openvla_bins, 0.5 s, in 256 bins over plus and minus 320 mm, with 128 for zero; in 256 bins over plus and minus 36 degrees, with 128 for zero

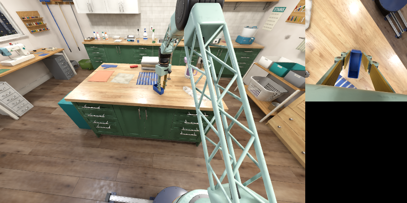R 92 -138 1030, 0 73 68, -80 41 -45, 50. Base. Camera 683, 0 -73 -68

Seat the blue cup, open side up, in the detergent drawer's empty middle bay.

127 114 101 129 129 129 53 128 128 128
